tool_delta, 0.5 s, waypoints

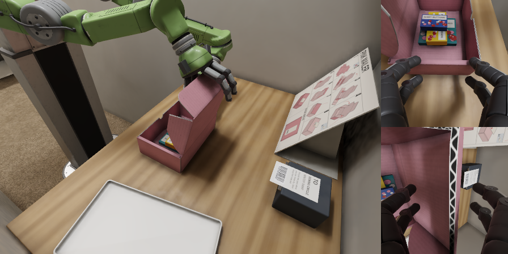R 76 316 458, 53 78 -32, 67 -63 -40, 90, tips 18 -53 147, 18 53 146, -18 53 147, -18 -52 147. L 33 443 620, -37 68 -63, -86 1 51, 76, tips 18 47 147, 18 -46 146, -18 -46 147, -18 46 147. Base. Camera 1318, 2 68 73, 100 -3 0

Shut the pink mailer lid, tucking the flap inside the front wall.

R500459478543500500501t500501500i500500500m500500500r500500500 L494503507499498500505t499499500i500494500m500500500r500500500 B500500500
